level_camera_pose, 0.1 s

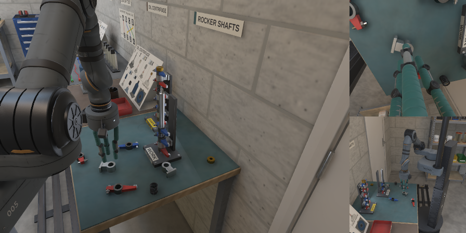R -222 536 608, 0 100 0, 55 0 84, 31. Base. Camera 608, 2 51 86, 100 -3 0
R444634402500600500555500584031 B500500500

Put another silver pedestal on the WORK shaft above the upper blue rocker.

R444635402500600501555500584046
